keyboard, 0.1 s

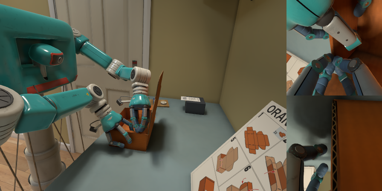R -56 336 483, 61 79 -9, 66 -44 61, 34, tips 0 -24 123, 25 0 122, 0 24 122, -23 0 123. L -6 284 483, 1 82 -57, -51 50 70, 0, tips 0 5 123, 8 0 127, 0 -5 124, -8 0 123. Base. Camera 373, 1 30 95, 100 -2 0

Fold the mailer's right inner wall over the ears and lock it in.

R> thumb 0 -1 0
